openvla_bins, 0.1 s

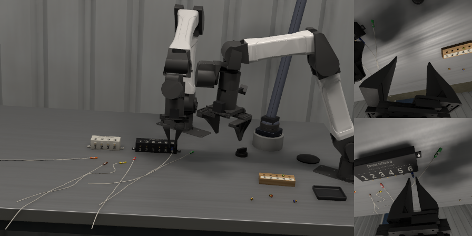R -15 80 1814, -5 100 7, 100 5 2, 13. L 151 45 1713, -11 94 32, 82 27 -50, 75. Camera 699, 6 -95 -32

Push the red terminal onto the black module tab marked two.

120 125 123 128 129 128 46 128 128 128 128 128 128 255
